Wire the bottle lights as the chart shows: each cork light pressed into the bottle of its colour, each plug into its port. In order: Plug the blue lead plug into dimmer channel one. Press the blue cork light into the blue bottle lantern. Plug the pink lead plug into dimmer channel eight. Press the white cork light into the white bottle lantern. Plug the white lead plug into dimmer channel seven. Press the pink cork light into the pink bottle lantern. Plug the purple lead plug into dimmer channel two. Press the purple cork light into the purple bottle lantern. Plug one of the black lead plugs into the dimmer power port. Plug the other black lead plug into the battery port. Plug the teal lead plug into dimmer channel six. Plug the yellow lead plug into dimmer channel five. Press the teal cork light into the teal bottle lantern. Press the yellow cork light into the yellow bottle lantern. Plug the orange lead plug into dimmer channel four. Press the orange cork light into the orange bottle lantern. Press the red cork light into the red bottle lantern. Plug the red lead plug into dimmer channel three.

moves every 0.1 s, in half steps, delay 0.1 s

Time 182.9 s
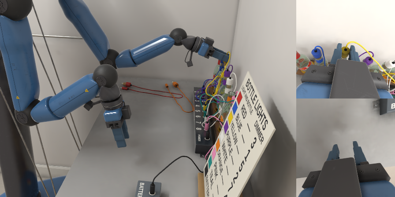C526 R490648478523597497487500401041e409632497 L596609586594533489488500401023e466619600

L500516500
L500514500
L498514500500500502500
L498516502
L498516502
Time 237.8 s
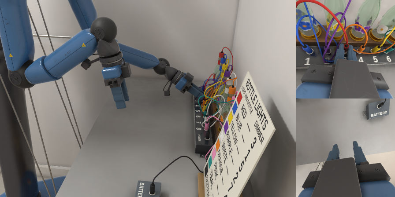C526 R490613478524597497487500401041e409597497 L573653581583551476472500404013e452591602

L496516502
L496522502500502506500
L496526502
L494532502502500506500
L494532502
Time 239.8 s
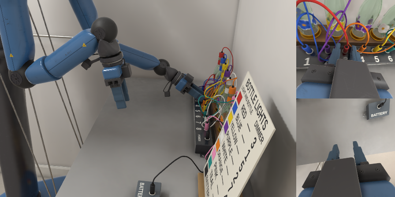C526 R490613478523597497487500401041e409597497 L573653582583551475471500404031e450592602

L435460518500500508500
L417450524503500512500
L409448527507500520500
L409452527510500530500
L407462529510496540500
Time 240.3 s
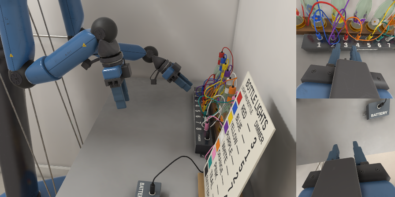C526 R490613478523597497487500401041e409597497 L552641588575562477471500404031e427596604

L406472531513492547500
L407482529513492551500
L409488529513490553500
L411488529513488555500
L413488527511490553500
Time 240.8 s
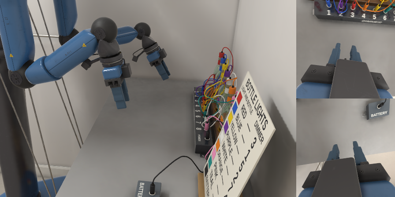C526 R490613478523597497487500401041e409597497 L527635596541591491479500402031e424597604

L419490522509490550500
L429490520506492546500
L447490515504494536500
L462494510503496526500
L482496503
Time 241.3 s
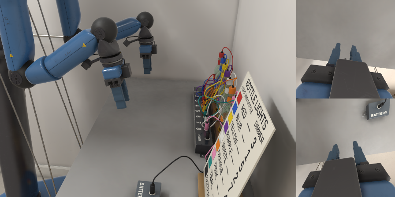C526 R490613478523597497487500401041e409597497 L508632602504600500487500401031e429596604

L496498500500500504500
hold
hold
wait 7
L498500500
hold
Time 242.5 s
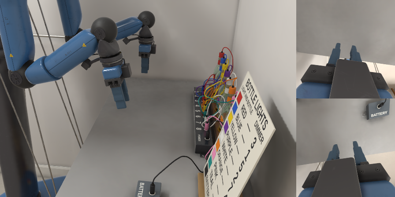C526 R490613478523597497487500401041e409597497 L506632602500600500487500401031e430596604

hold
hold
hold
hold
hold
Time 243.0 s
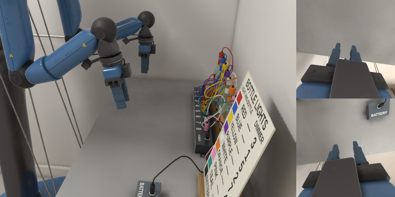C526 R490613478523597497487500401041e409597497 L506632602500600500487500401031e430596604

done
